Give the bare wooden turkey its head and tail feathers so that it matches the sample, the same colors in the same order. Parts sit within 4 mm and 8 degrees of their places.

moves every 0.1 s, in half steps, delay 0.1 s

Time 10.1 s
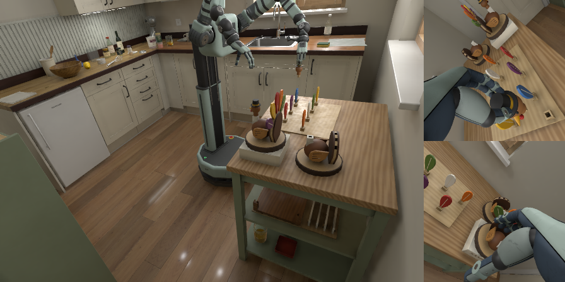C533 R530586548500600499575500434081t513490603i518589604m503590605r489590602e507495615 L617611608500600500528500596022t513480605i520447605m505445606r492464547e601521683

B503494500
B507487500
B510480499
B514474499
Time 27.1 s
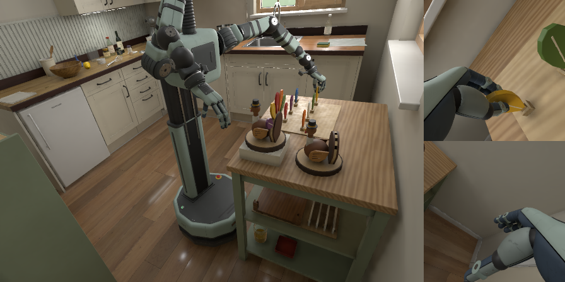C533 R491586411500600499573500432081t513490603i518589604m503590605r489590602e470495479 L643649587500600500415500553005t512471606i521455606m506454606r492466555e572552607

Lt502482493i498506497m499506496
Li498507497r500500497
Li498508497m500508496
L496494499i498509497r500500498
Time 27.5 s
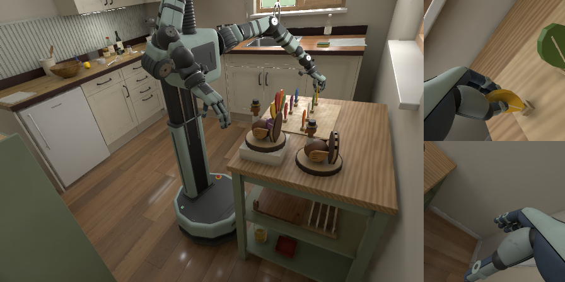C533 R491586411500600499573500432081t513490603i518589604m503590605r489590602e470495479 L643649587500600500415500553003t513469605i520454606m505453606r492466553e572552607

L496478499t502485495m499508496r500500498
L497458499
L497434497r500500498
L495414498
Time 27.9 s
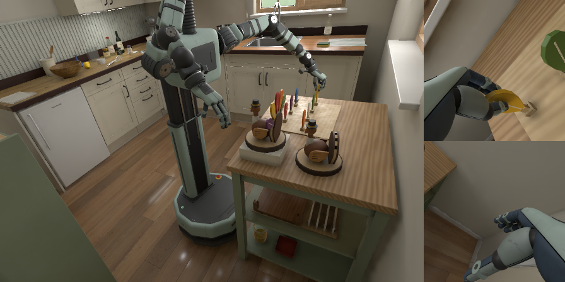C533 R491586411500600499573500432081t513490603i518589604m503590605r489590602e470495479 L643645587500600500415500553003t512470605i520454606m505454605r492466551e571549608

L496406499t502484494r500500498
L494410502
L496420501e487442481
L498434501r500499498e494450470
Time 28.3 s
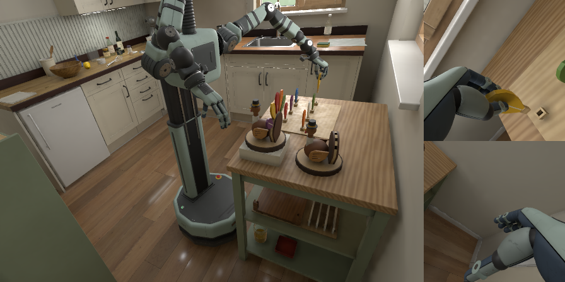C533 R491586411500600499573500432081t513490603i518589604m503590605r489590602e470495478 L643626587500600500415500553003t512470605i520454606m505454605r492466549e567534607

L498448501e497462469
L498464501e499474475
L496480499e502488487
Lr500499500
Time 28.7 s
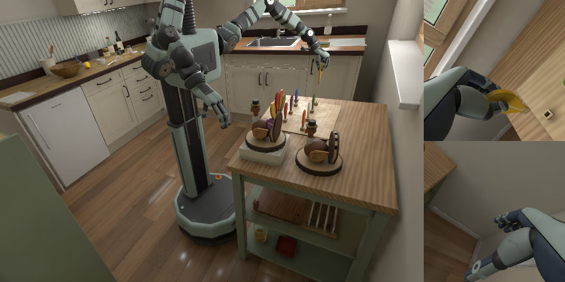C533 R491586411500600499573500432081t513490603i518589604m503590605r489590602e470495479 L643614587500600500415500553003t512470605i520454606m505454605r492465547e566524601

hold
hold
B500499499
B503492494
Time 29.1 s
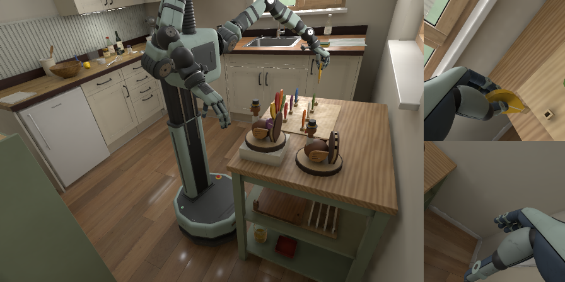C533 R491586412500600499573500432081t513490603i518589604m503590605r489590602e470495479 L643614587500600500415500553003t512470605i520454606m505454605r492464547e566524601

B507478484
B511463474
B514453466
B515448462
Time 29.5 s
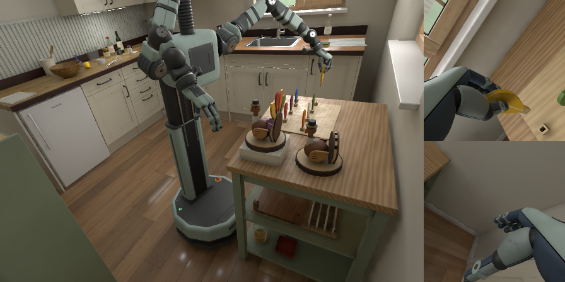C533 R482585404499600499570500428081t513490603i518589604m503590605r489590602e462495469 L641615572499600499418500557003t512470605i520454606m505454605r492464547e564524587

B515449463
B513456468
B510468477
B505483487
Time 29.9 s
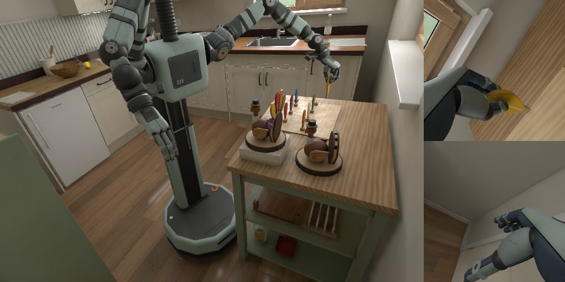C533 R454587378500600500561500421081t513490603i518589604m503590605r489590602e444495450 L631613528500600501425500566003t512470605i520454606m505454605r492464547e558524556

hold
hold
hold
hold
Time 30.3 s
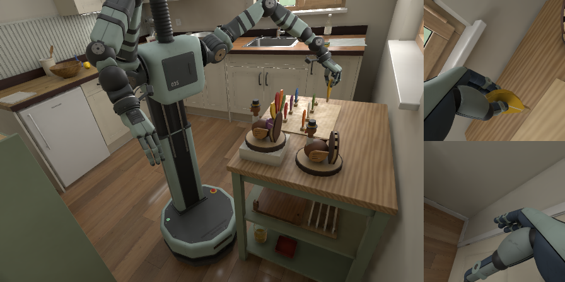C533 R449585377500600499560500420081t513490603i518589604m503590605r489590602e440495447 L629614523500600500426500567003t512470605i520454606m505454605r492464547e556524550

hold
hold
hold
hold
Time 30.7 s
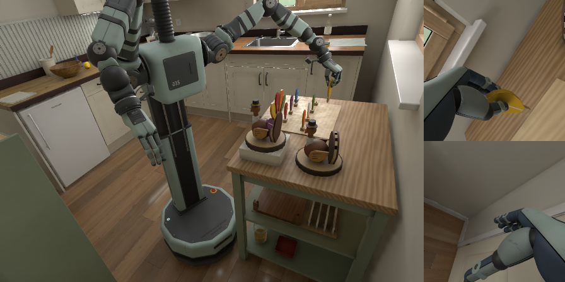C533 R449586376499600500560500420081t513490603i518589604m503590605r489590602e440495446 L629614522500600500426500567003t512470605i520454606m505454605r492464547e556524550

hold
hold
L487494469503496497500
L475490437508492493500
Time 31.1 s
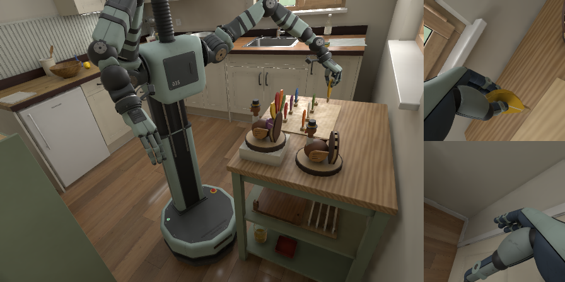C533 R449586377499600499560500420081t513490603i518589604m503590605r489590602e440495446 L630614522500600500426500567003t512470605i520454606m505454605r492464547e556523548

L467488414512490492500
L465490402512490492500
L466490398512488492500t501484495m500507497
L466490398512488492500
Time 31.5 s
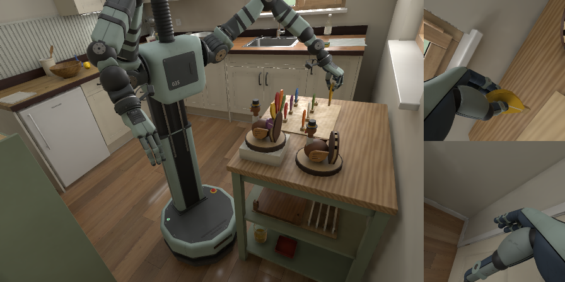C533 R449586376499600499560500420081t513490603i518589604m503590605r489590602e440495446 L623612502506599508421500561003t512470605i520454606m505454605r492464547e553515532

L465490396513488489500
L465490396513488489500
L463490396511488490500
L463488396511488490500
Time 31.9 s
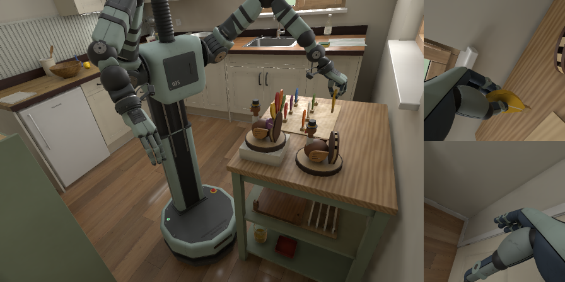C533 R449586376499600499560500420081t513490603i518589604m503590605r489590602e440495446 L616611480512598519415500553003t512469605i520454606m505453606r492464547e548512509

L465488396512488492500
L466490398512488492500
L466494398513488489500
L466496399513488489500
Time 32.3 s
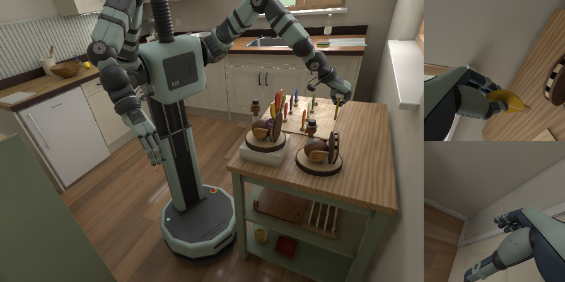C533 R449586376499600499560500420081t513490603i518589604m503590605r489590602e440495446 L610609460516595527411501546003t512469605i520454606m505453606r492464547e541515492

L467498401512488492500
L468502410510488492500
L473508425508492493500
L480514443506494494500
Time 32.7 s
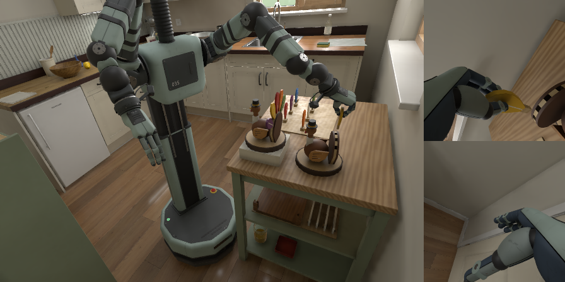C533 R449586376499600499560500420081t513490603i518589604m503590605r489590602e440495446 L602609436519590538407504537003t512469605i520454606m505453606r492464547e529531470

L486516467
L493516486501498497500
hold
L499502503
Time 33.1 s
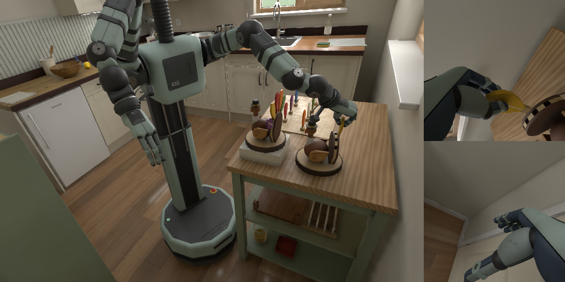C533 R449586376500600499560500420081t513490603i518589604m503590605r489590602e440495447 L600613429521589541407505535003t512469605i520454606m505453606r492464547e526538466

hold
hold
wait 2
L501498504
L502498506
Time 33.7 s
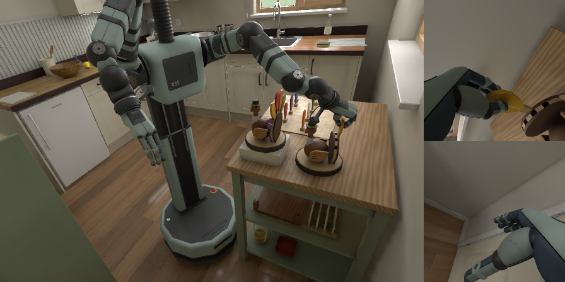C533 R449586376500600499560500420081t513490603i518589604m503590605r489590602e440495446 L600613429521589541407505535003t512469605i520454606m505453606r492464547e526538466

hold
L499498504
hold
Lt503484494m499508496
L499502504500498500500
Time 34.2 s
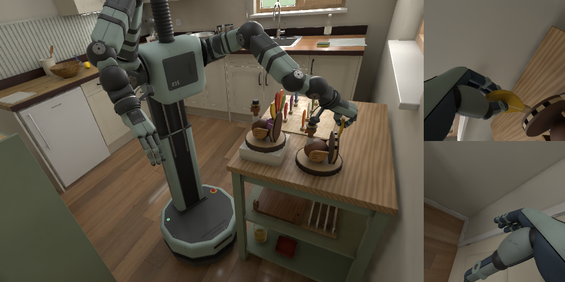C533 R449586376500600499560500420081t513490603i518589604m503590605r489590602e440495446 L601613429521589541407505535003t512469605i520454606m505453606r492464547e527538466

L500504506501496502500
L500506506499496503500
L500506506499494503500
L501508508
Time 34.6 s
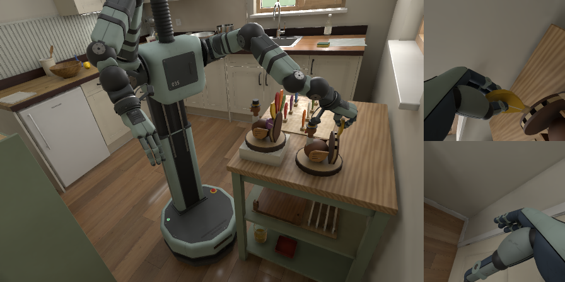C533 R449586376500600499560500420081t513490603i518589604m503590605r489590602e440495446 L601614430519589542406504533003t512469605i520454606m505453606r492464547e527539466

L501508508501496502500
L501508508
L500508506
L500508506
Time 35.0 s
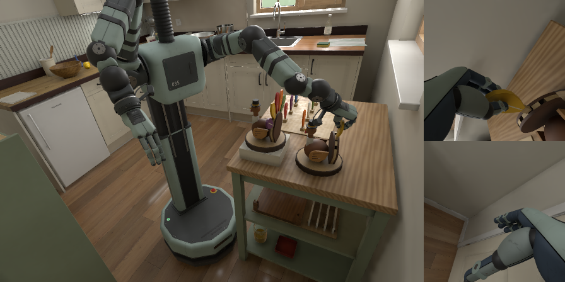C533 R449586376500600499560500420081t513490603i518589604m503590605r489590602e440495446 L601617431516589542405503530003t512469605i520454606m505453606r492464547e528542466

L499508509
L499508509
L501506508
L501506508
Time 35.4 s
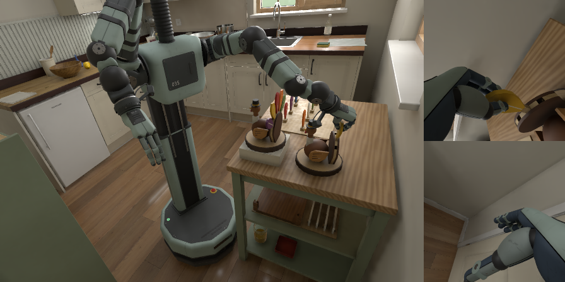C533 R449586376500600499560500420081t513490603i518589604m503590605r489590602e440495446 L601619432516589542405503530003t512469605i520454606m505454606r492464547e529542466

L500508506
L500508506
L501508508
L501508508
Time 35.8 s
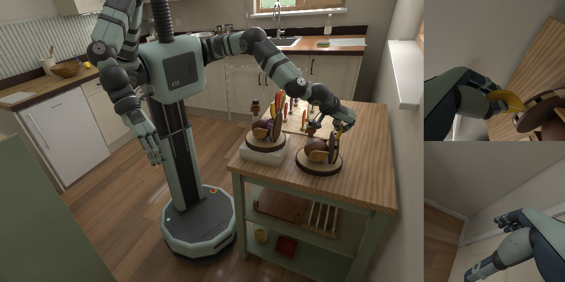C533 R449586376500600499560500420081t513490603i518589604m503590605r489590602e440495446 L602621433516589542405503530003t512469605i520454606m505454606r492464547e529543466

L498508507
L500506506
L500506506
L500504506
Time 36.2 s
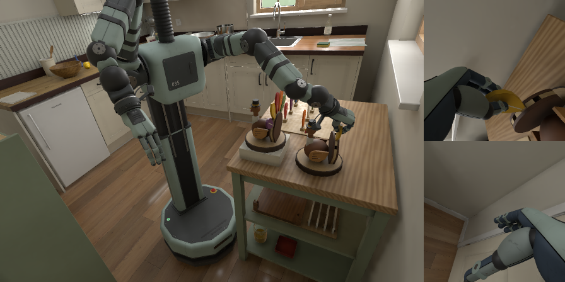C533 R449586376500600499560500420081t513490603i518589604m503590605r489590602e440495446 L602623434516589542405503530003t512469605i520454606m505454606r492464547e530544467

hold
L498502505
hold
L499498503
hold
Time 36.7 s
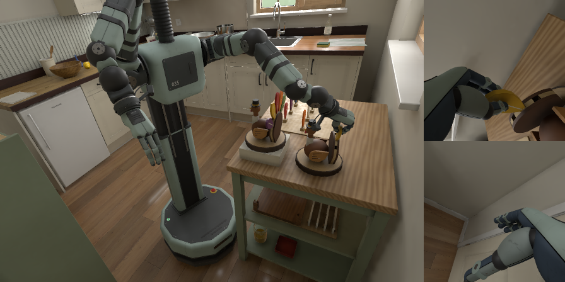C533 R449586376500600499560500420081t513490603i518589604m503590605r489590602e440495446 L602623434516589542405503530003t512469605i520454606m505454606r492464547e530544467

hold
hold
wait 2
L499500503t502486495m500507496
Lt501494498i499504498m500503498
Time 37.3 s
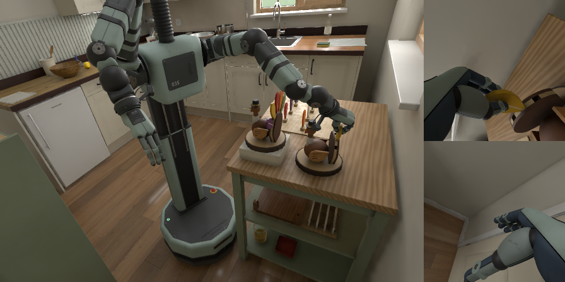C533 R449586376500600499560500420081t513490603i518589604m503590605r489590602e440495446 L602623434516589542405503530003t512469605i520454606m505454606r492464547e530544467

Lt500501500i500499500m500499500
hold
Li500499500m500499500
Lt500501500i500499500m500499500
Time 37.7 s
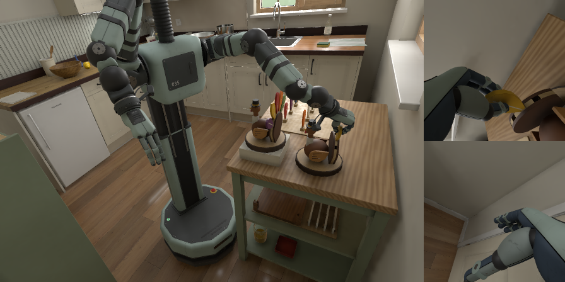C533 R449586376500600499560500420081t513490603i518589604m503590605r489590602e440495446 L602623434516589542405503530007t512471605i520453606m505452606r492464547e530544467

Lt500502500i500498500m500498500
Lt500505500i500493500m500494500r500501501
Lt501507500i500491500m500492500r500501504
Lt501509500i500489500m500490500r500502505
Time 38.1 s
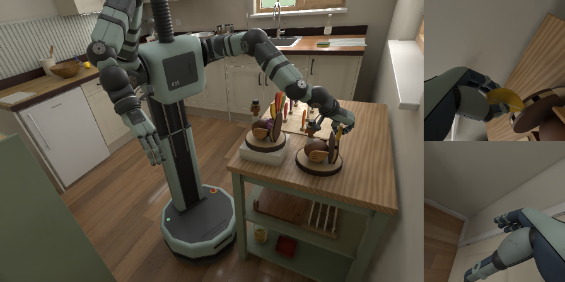C533 R449586376500600499560500420081t513490603i518589604m503590605r489590602e440495446 L602623434516589542405503530013t512474605i520449606m505449606r492465548e530544467

Lt500510500i500490500m500489500r500502505
Lt500511499i500489499m500489499r500501505
Lt500507499
Li500495500m500496500
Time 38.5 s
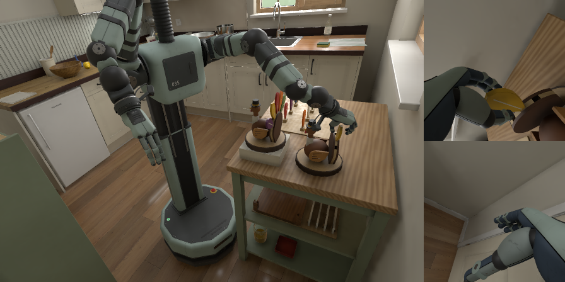C533 R449586376500600499560500420081t513490603i518589604m503590605r489590602e440495446 L602623434516589542405503530037t512485605i520436605m505436605r492467554e530544467

hold
hold
hold
L494482496
L491460486
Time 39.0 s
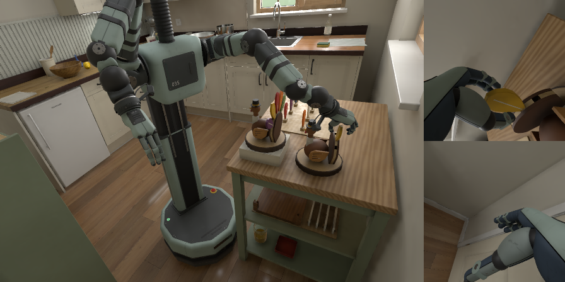C533 R449586376500600499560500420081t513490603i518589604m503590605r489590602e440495446 L602623434516589542405503530042t513488604i520433606m505433605r492466555e530544467

L489436487
L488422496498500501500
L488434532496502501500
L487466577495506504500
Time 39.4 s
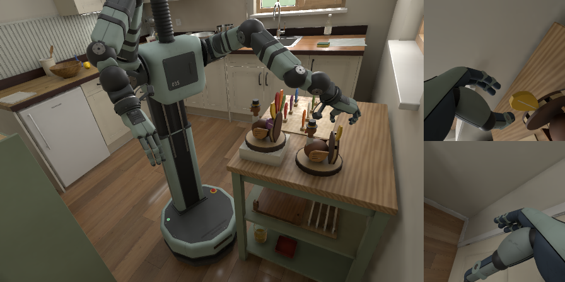C533 R449586376500600500560500420081t513490603i518589604m503590605r489590602e440495446 L600609432516590541405503531042t513488604i520433606m505433605r492466555e527536467

L486488603493506505500
L486500609493506505500
L485504607493506505500
L484506603493508505500
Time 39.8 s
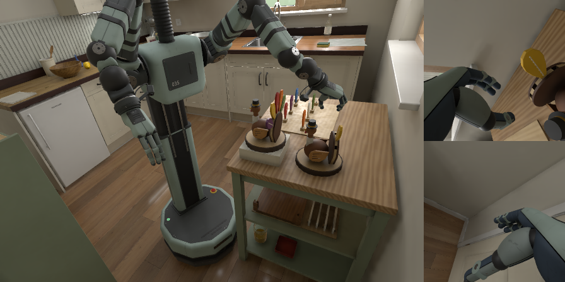C533 R449586376500600499560500420081t513490603i518589604m503590605r489590602e440495446 L597607453516592536406502535042t513488604i520433606m505433605r492466555e530517481

L484508603493508505500
L484508605493506505500
L483506606493506505500
L483506606493506505500
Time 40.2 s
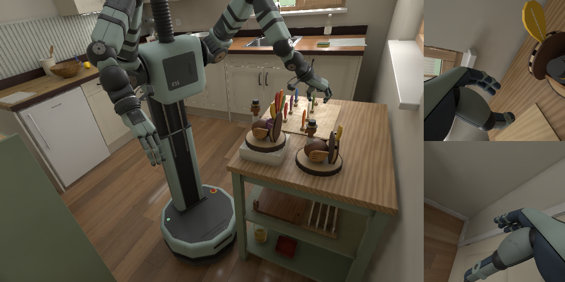C533 R449586376500600500560500420081t513490603i518589604m503590605r489590602e440495446 L594609476515594530408501540042t513488604i520433606m505433605r492466555e535506497

L484508605493506505500
L486508605495506504500
L484506605495506504500
L482508604494506506500e502492601
